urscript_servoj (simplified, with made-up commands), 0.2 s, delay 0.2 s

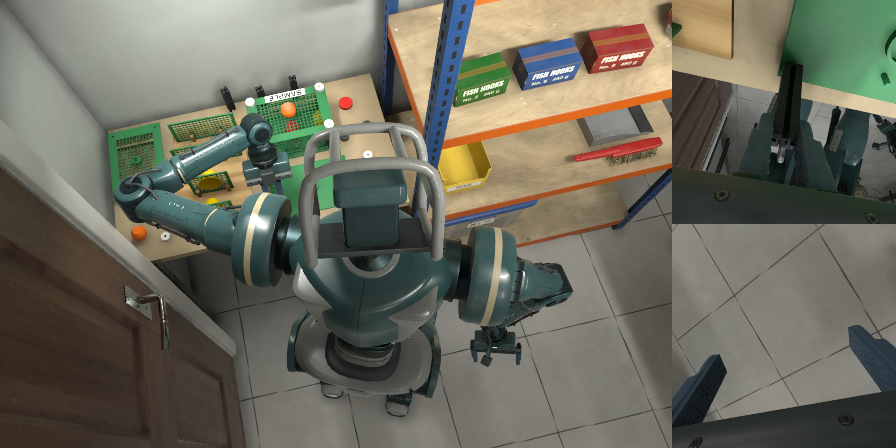R joints 22 34 -124 57 -131 32 -110, 56 -376 435, -29 -25 -92, -7 97 -24, 110. L joints 38 73 -51 123 97 -97 -110, 258 279 888, -42 -18 -89, 39 -92 0, 19. Torso joints 396. Base. Camera -313 -57 2205, 37 12 -92, 19 -98 -5
right: servoj([0.3866, 0.5911, -2.1562, 0.9874, -2.2857, 0.5602, -1.9191])
right: rq_move(0)
left: servoj([0.6556, 1.2673, -0.8985, 2.1550, 1.6999, -1.6903, -1.9124])
left: rq_move(210)
set_torso([0.396])
set_base([0.000, 0.000, 0.0000])

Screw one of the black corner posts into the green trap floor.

right: servoj([0.3871, 0.5918, -2.1562, 0.9893, -2.2868, 0.5610, -1.9181])
left: servoj([0.6544, 1.2668, -0.8997, 2.1548, 1.6978, -1.6888, -1.9127])
left: rq_move(183)
set_base([0.000, 0.000, 0.0001])
